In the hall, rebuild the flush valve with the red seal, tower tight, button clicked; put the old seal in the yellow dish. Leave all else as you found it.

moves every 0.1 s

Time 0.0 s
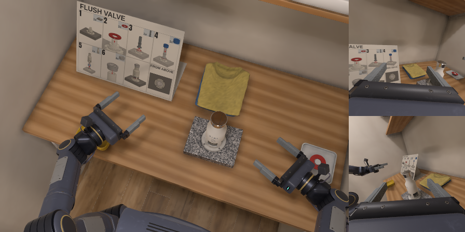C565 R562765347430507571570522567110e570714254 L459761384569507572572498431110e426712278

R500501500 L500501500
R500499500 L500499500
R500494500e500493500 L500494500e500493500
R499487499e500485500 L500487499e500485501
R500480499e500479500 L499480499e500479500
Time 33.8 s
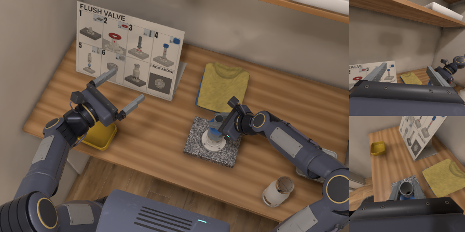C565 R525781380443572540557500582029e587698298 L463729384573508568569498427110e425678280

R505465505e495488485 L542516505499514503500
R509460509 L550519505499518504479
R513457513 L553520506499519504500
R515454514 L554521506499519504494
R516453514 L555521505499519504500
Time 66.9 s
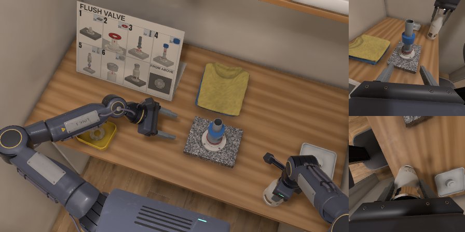C565 R579799326500600500556500583067e582685273 L494796380582557494492500400072e378751345

R500469500500482500500
R498465502500471500500
R496465503500461500500
R493465506500456500500
R490468510500455500500
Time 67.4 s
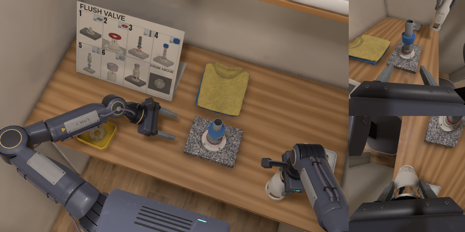C565 R577781328500600500496500600067e576681262 L494796380582557494492500400072e378751345

R487470514500454500500
R484473517500454500500
R481476519500454500500
R479480521500454500500
R478481522500454500500
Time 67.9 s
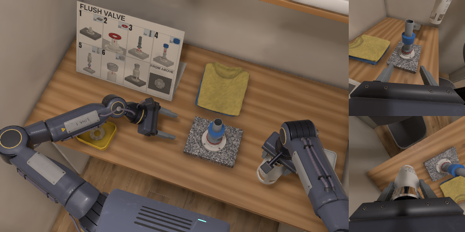C565 R567767338500600500421500562067e576681264 L493796380582557494492500400072e378751345

R478482522500454500500e510506520
R478482522500454500500
R478483522500455500500
R477482523500454500500
R478483523500455501500
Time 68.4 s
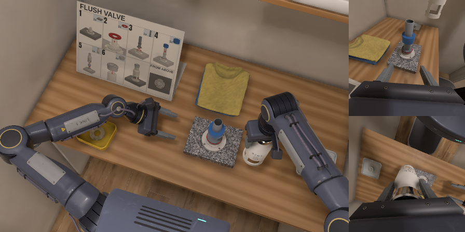C565 R555757350500600500402500482067e580685277 L493796380582557494492500400072e378751345

R477484523500454501500
R476485524500453500500
R475488524501454500500e503515535
R476492524501455500500
R475494525501454500500
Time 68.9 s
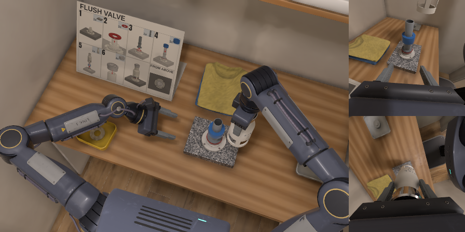C565 R542750364500600500449500414067e582692294 L494797380582557494492500400072e378751345

R474496526500454500500
R474498526500455500500
R477501523501458500500
R481501518501466500500
R486501514500475500500
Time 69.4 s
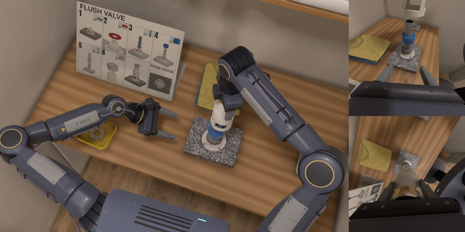C565 R530750376500600500520500402067e576700312 L493797380582557494492500400072e378751345

R492501507500487500500
hold
hold
hold
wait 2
R500511499e505505502
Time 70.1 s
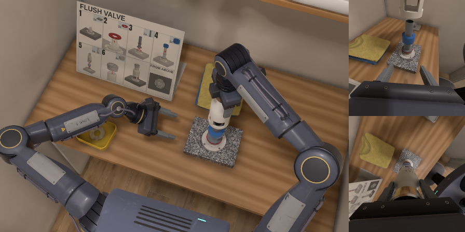C565 R529750377500600500528500404067e574701315 L493797380582557494492500400072e378751345

R500523499
R501530499
R500532498
R501529498
R500525499
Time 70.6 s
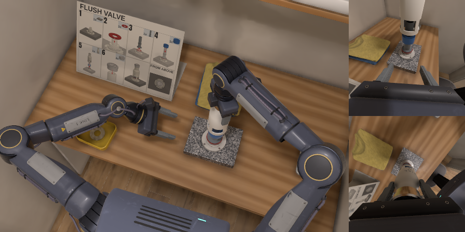C565 R529764377500600500528500404067e578705316 L493797380582557494492500400072e378751345

R500522499
R500522499
R501524499
R500526498e506511505
R500528498
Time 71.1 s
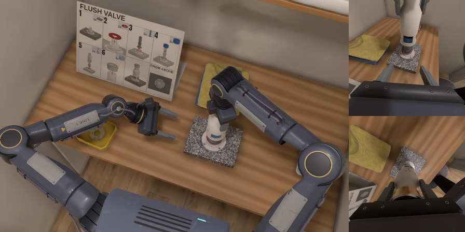C565 R529777377500600500527500404067e580709319 L493797380582557494492500400072e378751345

R500527499
R500522499
R500517499
R500514499
R500513499
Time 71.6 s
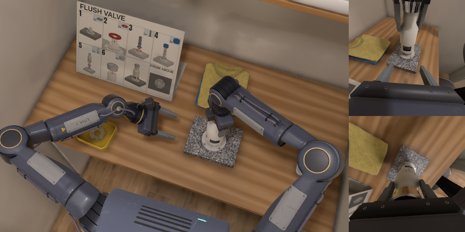C565 R529788377500600500527500404067e581713321 L493797380582557494492500400072e378751345

R500513499
R500512499
R500507499
R500503499
hold
hold
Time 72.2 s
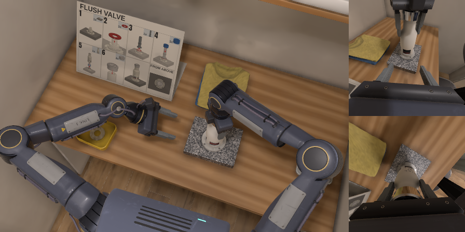C565 R529793377501600500527499404067e581715322 L493796380582557494492500400072e378751345

R500501499501509501500
R500501499501520501500
R500501499501533500500e496495499
R500501499501543500500
R500501499501548500500
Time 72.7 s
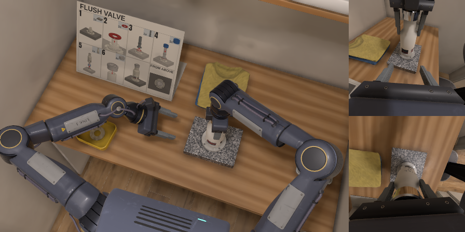C565 R529793377500600500483500402067e579713322 L493797380582557494492500400072e378751345

R500501499501550500500
R500501499500550500500
R500501499500549499500e491491498
R500501499500550499500
R500501499500552499500
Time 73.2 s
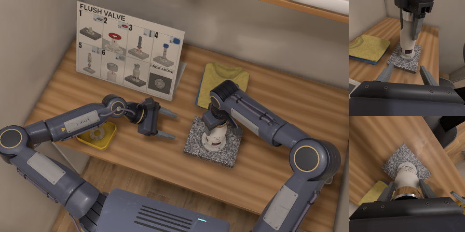C565 R529793377500600500416500446067e574707320 L493796380582557494492500400072e378751345

R500501499500550499500
R500501499500550499500
R500501499500550499500e489492498
R500501499500550499500
R500501499500550499500
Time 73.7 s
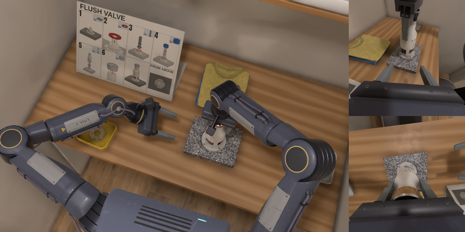C565 R529793377499600500407499536067e568702318 L493797380582557494492500400072e378751345

R499501499500551499500
R499501499500550499500e487493498
R499501499500550499500
R499501499499551500500
R499501499499550500500
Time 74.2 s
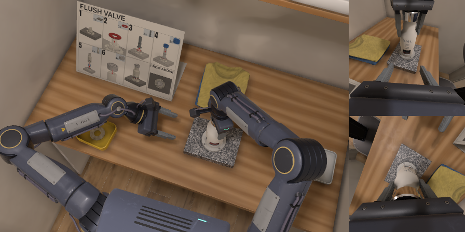C565 R529793377500600501482499598067e561697316 L494796380582557494492500400072e378751345

R499501499499550500500
R499501499499547500500e488496499
R499501499499538500500
R499501499499527500511
R499501499499514500500
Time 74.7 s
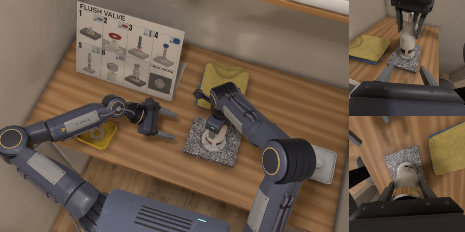C565 R529793377500600500554499584067e555695315 L493796380582557494492500400072e378751345

hold
hold
R500501499500498501500
R501500499500491500500
R501500499500481500500
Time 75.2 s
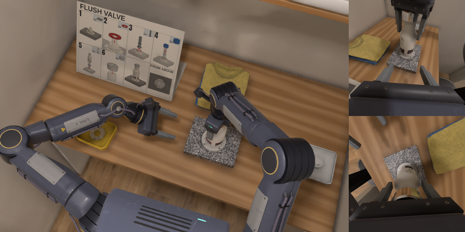C565 R529793377500600500553500585078e555695316 L493796380582557494492500400072e378751345

R500501499500467500500
R500501499500457500500
R500501499500453500500e516507503
R500500499500450500500
R501501499500449500500
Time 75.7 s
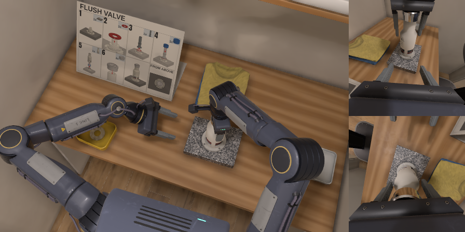C565 R529793378500600500489500599078e561698317 L493796380582557494492500400072e378751345

R500501499500450500500
R500501499500451500500
R500500499500450500500e515510503
R500500499500450500500
R500501499500450500500
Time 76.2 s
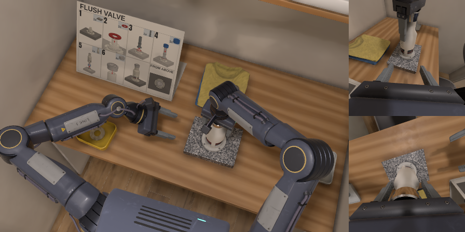C565 R529793378500600500409500542078e568702318 L493797380582557494492500400072e378751345

R500501499500450500500
R500501499499450500500
R500501499500450500500
R500501499500450500500e513512504
R501501498500451500500
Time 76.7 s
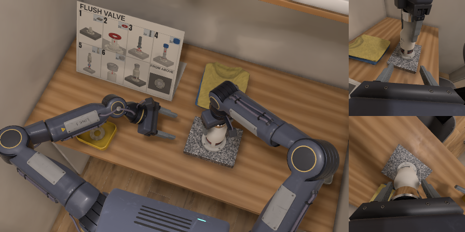C565 R529794377500600500412500452078e574707320 L493796380582557494492500400072e378751345

R500500499500450500500
R500500499500449500500
R500501499500449500500
R500501499500451500500e510512503
R500501499500454500500
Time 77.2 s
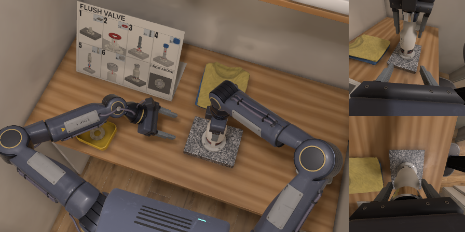C565 R529794377500600500486500401078e579713322 L493796380582557494492500400072e378751345

R500501499500463500500
R500500499500473500500
R500500499500486500500
hold
hold
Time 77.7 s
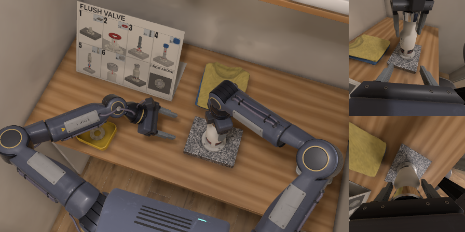C565 R529793377500600500527500404078e581715322 L493797380582557494492500400072e378751345

R500501499500500500460
R500501499500500500460
R500501499500500500460
R500500499501500500460
R500500499501500500490
R500500499501500500490
R500500499501501500490
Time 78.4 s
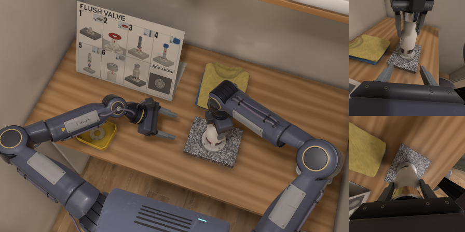C565 R529794377500600500527499404067e581715322 L493797380582557494492500400072e378751345

R500500499501509500500
R500500499501520500500
R500500499501533500500e497495498
R500500499501544500500
R500500499501550500500
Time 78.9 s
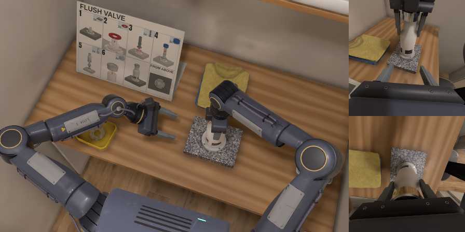C565 R529794377500600499481499402067e579713322 L494797380582557494492500400072e378751345

R500500499501550500500
R500500499500551499500
R500500499500552499500e491490497
R500500499501552499500
R500500498501552499500
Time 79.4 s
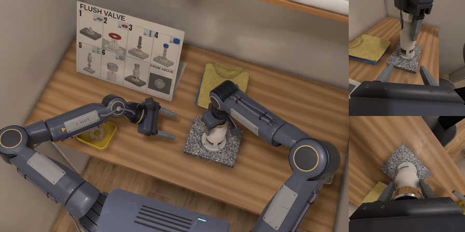C565 R529794378500600500409499458067e574707320 L494797380582557494492500400072e378751345

R500500498500552499500
R500500498500552499500
R500500498500552499500e489491498
R499500498500550499500
R499500498500552499500
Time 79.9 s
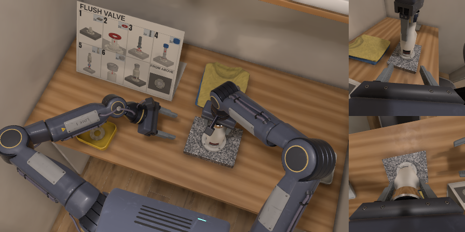C565 R529794378500600500413499550067e568702318 L494796380582557494492500400072e378751345

R499500498499552499500
R499500498499552500500
R499500498499551500500e487494498
R499500499499551500500
R499500499499549500500
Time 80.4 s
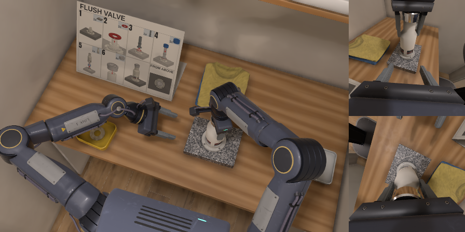C565 R529794377500600501490499599067e561697317 L494797380582557494492500400072e378751345

R499500499499539500500
R499500499499528500500
R499500499499522500500
R499500499499520500500e497500501
R499500499500520501500
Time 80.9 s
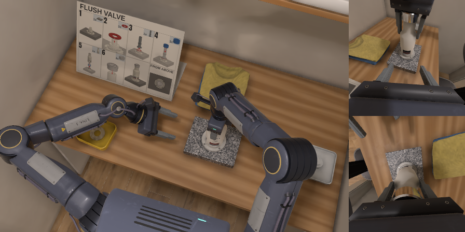C565 R529794377501600500541499591067e556695316 L493797380582557494492500400072e378751345

R499500499500519501500
R500500499500514500500
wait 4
R501500498500502500519
hold
hold
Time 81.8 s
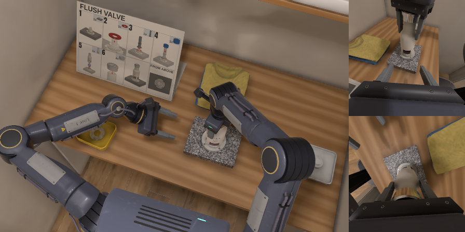C565 R529794378500600500556500583067e555695316 L493797380582557494492500400072e378751345

hold
hold
hold
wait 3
R500501499
R500499499
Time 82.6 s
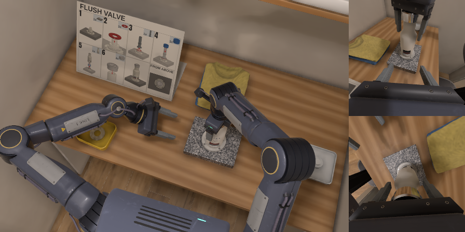C565 R529794377500600500558500582086e555695316 L493797380582557494492500400072e378751345

R500489499
R500476499
R500462499
R500456498501500501500
R499458494503500505500
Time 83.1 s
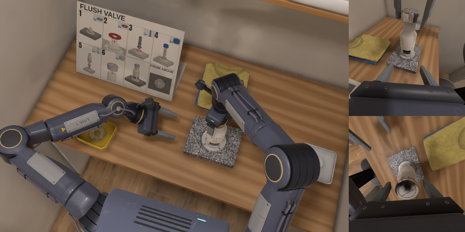C565 R529779377500600501558500582086e555690309 L493797380582557494492500400072e378751345

R499465489506500509500
R499476486508500512500
R499486484509500513500
R499491483510500514500
R499491483510500515500
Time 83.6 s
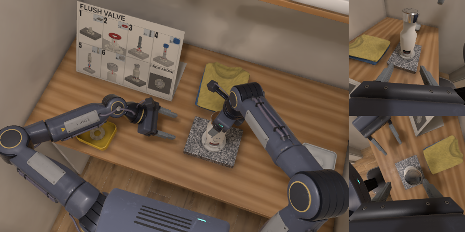C565 R528767370478596516558500582086e565683292 L493797380582557494492500400072e378751345

R498490483510500515500
R498490483510500515500
R499490483510500514500
R499490484510500514500
R499491486508500512500
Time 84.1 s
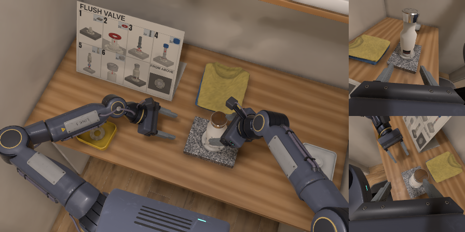C565 R527761362454583533558500582086e572681274 L493796380582557494492500400072e378751345

R500494489506500509500
R500497494
R500499498501500502500
hold
R500501499500500500500
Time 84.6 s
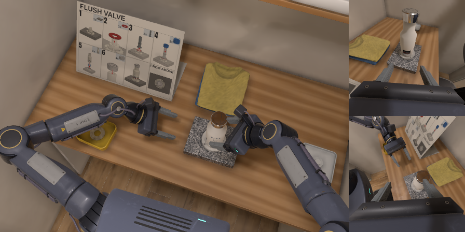C565 R527759359447576537558500582086e573680269 L493796380582557494492500400072e378751345

hold
hold
hold
hold
hold
